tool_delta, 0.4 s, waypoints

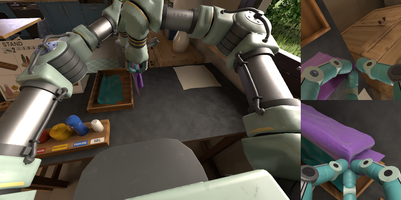R -68 288 442, -15 93 32, 13 34 -93, 3, tips 0 -13 147, 8 3 146, -7 2 146. L -107 288 650, 4 81 59, -23 -57 79, 7, tips 0 17 147, 8 -3 146, -8 -3 146. Base. Head -10 48. Camera 478, 0 75 66, 100 0 0

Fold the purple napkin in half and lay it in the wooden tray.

R501500500499499475497t500501500i496499498m503500499 L500500500500500500493t500500499i497500499m504501498 B500500500 E500500
